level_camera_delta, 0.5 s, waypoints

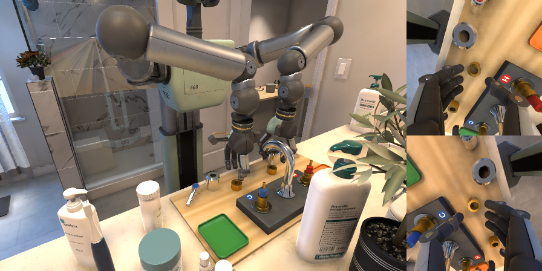R 105 382 570, -1 100 8, -18 -8 98, 40, tips 0 -30 145, 23 28 146, 0 28 146, -23 28 146. L 249 381 658, -6 100 6, 80 9 -59, 40, tips 0 30 145, 23 -28 147, 0 -28 146, -23 -28 147. Base. Camera 467, -1 41 91, 100 1 0

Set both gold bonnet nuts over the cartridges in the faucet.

R499553502500500500501t500500500i500500500m500500500r500500500 L497553501t500500500i500500500m500500500r500500500 B500500500
